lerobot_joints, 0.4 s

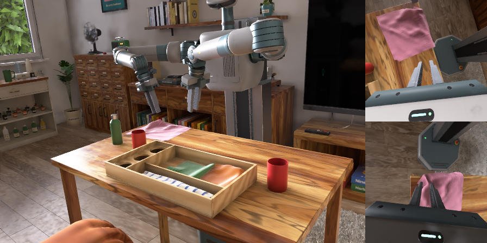R joints 97 74 -104 144 -84 77 -106, 333 -320 74, -13 22 -97, 11 97 21, 24. L joints 99 26 -98 133 96 -62 7, 371 -40 127, -13 -28 -95, -98 17 9, 24. Torso joints 603. Base. Camera 1425 802 460, -73 -63 -28, -64 77 -6
{"right_j1.pos": 97.1, "right_j2.pos": 74.2, "right_j3.pos": -103.8, "right_j4.pos": 144.0, "right_j5.pos": -83.6, "right_j6.pos": 76.9, "right_j7.pos": -106.4, "right_grip.pos": 19, "left_j1.pos": 99.0, "left_j2.pos": 25.9, "left_j3.pos": -98.1, "left_j4.pos": 133.2, "left_j5.pos": 95.5, "left_j6.pos": -62.0, "left_j7.pos": 6.7, "left_grip.pos": 19, "t1.pos": 602.5, "forward.pos": 0.0, "left.pos": 0.0, "turn_left.pos": 0.0}

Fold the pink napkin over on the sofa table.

{"right_j1.pos": 100.7, "right_j2.pos": 74.7, "right_j3.pos": -102.1, "right_j4.pos": 139.3, "right_j5.pos": -77.8, "right_j6.pos": 80.1, "right_j7.pos": -91.4, "right_grip.pos": 19, "left_j1.pos": 99.0, "left_j2.pos": 25.9, "left_j3.pos": -98.1, "left_j4.pos": 133.3, "left_j5.pos": 95.4, "left_j6.pos": -61.9, "left_j7.pos": 6.8, "left_grip.pos": 19, "t1.pos": 603.0, "forward.pos": 0.0, "left.pos": -0.1, "turn_left.pos": 0.0}
